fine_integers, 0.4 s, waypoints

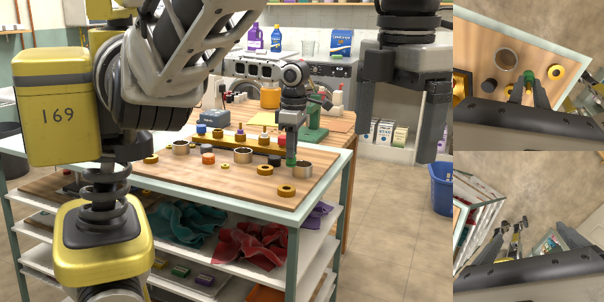R 342 -317 314, 0 0 -100, 0 -100 0, 110. L 477 200 101, 0 0 -100, -67 -74 0, 20. Base. Camera -26 -730 482, 31 89 -34, 95 -33 0
34170,-31696,31404,-31413,7,-1,11000,47674,20002,10087,-29334,11239,-73,1964,0,0,0

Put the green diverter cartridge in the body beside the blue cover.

34155,-31664,31422,-31417,6,-6,11000,44091,34804,16282,-29358,11229,-16,0,-24,9,-2
